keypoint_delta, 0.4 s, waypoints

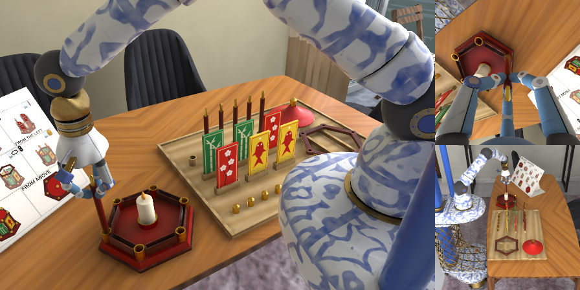R -253 456 506, -1 100 2, -88 -2 48, 7, tips 0 -11 144, 10 6 144, -10 6 145. Base. Camera 1366, -1 57 82, 100 1 0

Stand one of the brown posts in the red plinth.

R500511500514501492485500508t500523485i470483474m532482471 B500500500
